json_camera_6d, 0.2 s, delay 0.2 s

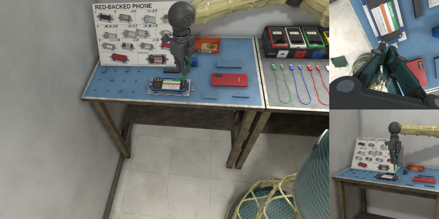R 76 -168 874, 10 58 81, 71 -61 35, 6. Base. Camera 1585, -9 -59 -81
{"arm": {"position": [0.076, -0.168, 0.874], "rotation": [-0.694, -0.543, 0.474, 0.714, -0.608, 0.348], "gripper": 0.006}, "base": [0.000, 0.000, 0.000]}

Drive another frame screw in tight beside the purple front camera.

{"arm": {"position": [0.076, -0.163, 0.880], "rotation": [-0.707, -0.531, 0.467, 0.700, -0.618, 0.358], "gripper": 0.000}, "base": [0.000, 0.000, 0.000]}
